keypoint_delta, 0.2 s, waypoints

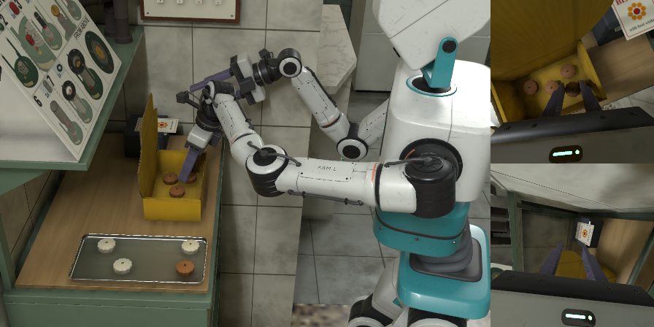R -100 773 1484, -91 42 2, 42 91 0, 50. L -125 916 1337, -33 94 10, 28 0 96, 38. Base. Camera 964, 2 55 83, 100 -3 0

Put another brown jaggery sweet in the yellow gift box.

R500500500 L500509499499500495501500505 B500500500
